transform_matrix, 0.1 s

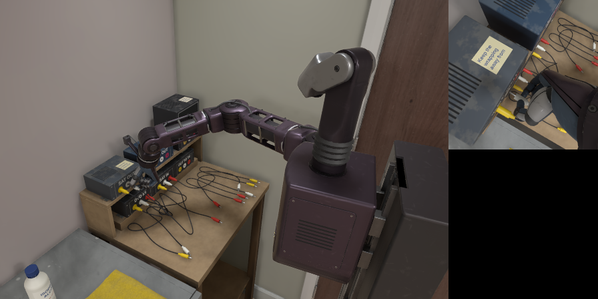R 615 -140 958, 36 55 -75, -8 -78 -62, 1, tips 16 28 90, 15 47 92, 6 38 53, -8 36 47, -18 35 42. Base. Camera 56 538 1619, 30 -80 -51, -93 -37 3
matrix: 0.928 -0.084 0.363 0.615 -0.288 -0.782 0.554 -0.140 0.237 -0.618 -0.750 0.958; gripper: 0.001; thumb: 0.016 0.028 0.090; index: 0.015 0.047 0.092; middle: 0.006 0.038 0.053; ring: -0.008 0.036 0.047; little: -0.018 0.035 0.042
base: 0.000 0.000 0.000

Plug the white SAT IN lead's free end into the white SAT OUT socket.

matrix: 0.930 -0.081 0.358 0.620 -0.282 -0.783 0.555 -0.140 0.235 -0.617 -0.751 0.959; gripper: 0.000; thumb: 0.017 0.035 0.088; index: 0.016 0.041 0.089; ring: -0.009 0.036 0.046; little: -0.018 0.034 0.043
